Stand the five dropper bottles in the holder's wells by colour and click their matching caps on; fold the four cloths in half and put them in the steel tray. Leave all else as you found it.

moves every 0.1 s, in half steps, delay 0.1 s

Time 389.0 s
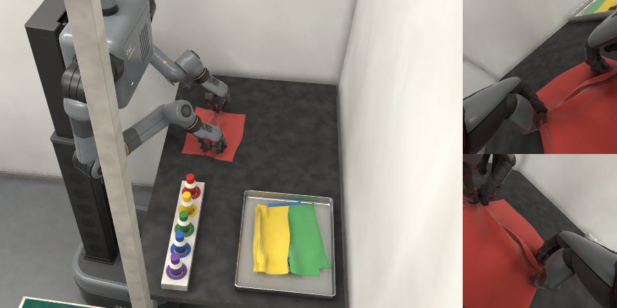C547 R488866597500600500600500504029t516521625i525566625m506567625r487540566e405809529 L493858640501600500401501511000t516465622i524451624m506449621r486457556e395779683

R501502498t501503499i499493500m500494500
Ri499493500m500494500
Ri499493499m500494499
Ri499492499m500494499
R498504499i499492499m500494499
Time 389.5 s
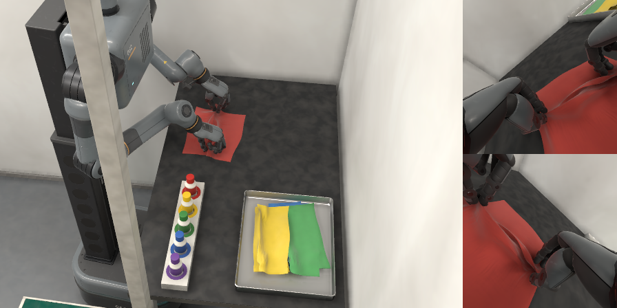C547 R489866597500600500600500504017t517524624i524557625m506559625r487540566e405809529 L494859640500600499401500511000t516465622i524451624m506449621r486457556e395779683

Rm500495500
Ri499493499m500495500
Rm500495500
Rt500510498i500496498m500496498
R496504499502500501500t501521495i499492496m500491495r500500498
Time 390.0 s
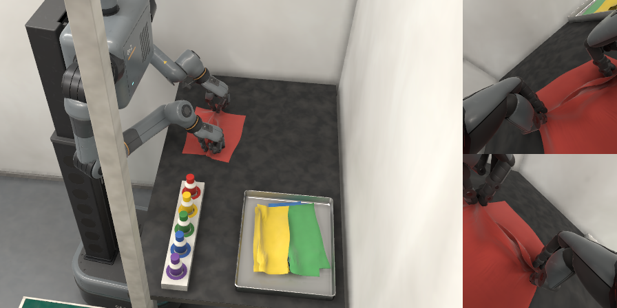C547 R489866597501600499600499504009t517526623i524548624m506554625r487540566e405809529 L494859640500600500401500511000t516465622i524451624m506449621r486457556e395779683

Rt503529491i499488495m500487493r500500497
hold
R500504500t502523492i499487495m500489495r500500497
Rt502525491i499486494m500489495r500500497
hold
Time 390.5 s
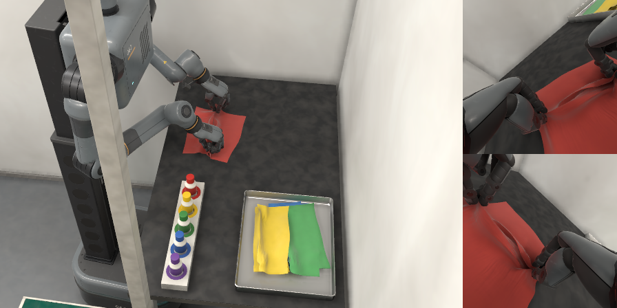C547 R489866597500600500600500504000t517533623i524548624m506549623r487540562e405809529 L493859640500600500401501511000t516465622i524451624m506449621r486457556e395779683

Rt503526490m500489494r500500497
R498504499m500488494
Rr500501497
hold
R497504500t503527489
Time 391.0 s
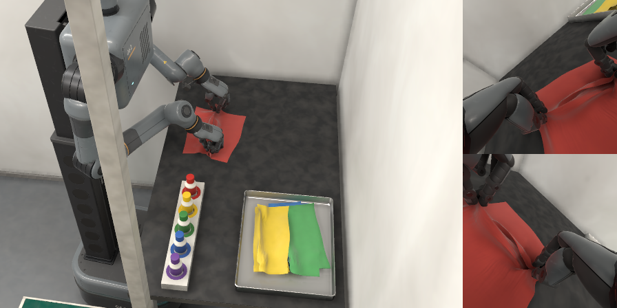C547 R489866597500600500600500504000t517533623i524548624m506548624r487541558e404809528 L494859640500600500401501511000t516465622i524451624m506449621r486457556e395779683

Rr500501499
hold
Rm500488493r500501499
R498502499r500501499
R498496499
R500490497 L500498500
R502484497
R504478495 L501498498
